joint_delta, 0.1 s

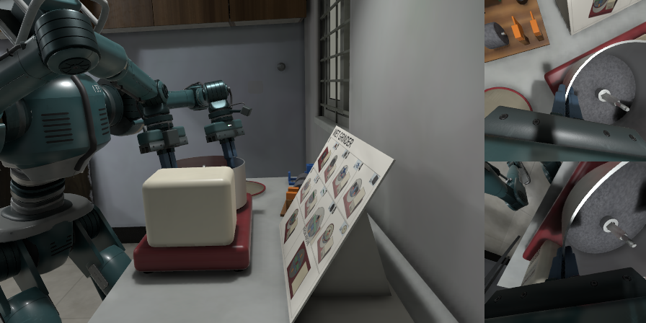R joints 114 -9 -101 106 -81 78 -53, 301 102 161, 23 -6 -97, 25 97 0, 3. L joints 88 86 -82 135 85 -82 -144, 354 307 157, 25 -7 -97, -24 -97 0, 3. Torso joints 321. Base. Camera 876 -594 379, -47 86 -20, 88 47 -5

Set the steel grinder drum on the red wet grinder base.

R502496498497504507505497 L502502503494520501485497 B500500500
